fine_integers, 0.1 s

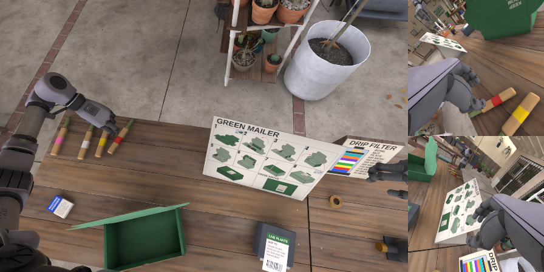R 407 -399 322, 2 14 -99, 35 93 14, 43, tips 15 18 124, 23 76 125, 5 76 125, -11 40 66, -27 38 59. L 377 472 126, 0 0 -100, 14 99 0, 39, tips 15 -19 124, 23 -74 125, 5 -74 125, -11 -40 66, -27 -37 60. Base. Camera 213 17 811, 34 11 -93, 31 -95 0
40693,-39947,32155,-5625,-30749,-2222,4336,1468,1752,12397,2309,7571,12503,500,7605,12508,-1131,4014,6608,-2708,3775,5911,37714,47203,12601,-2170,-31335,13,3934,1509,-1947,12433,2291,-7394,12547,500,-7368,12514,-1129,-3999,6638,-2700,-3746,5986,0,0,0

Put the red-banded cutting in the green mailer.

40684,-39936,32139,-5625,-30749,-2222,4330,1478,1751,12398,2316,7485,12502,500,7606,12504,-1129,4022,6595,-2732,3770,5919,37842,47298,10202,-2169,-31334,11,3949,1514,-1963,12442,2311,-7307,12500,500,-7302,12471,-1130,-3998,6661,-2702,-3728,5919,-20,-5,2
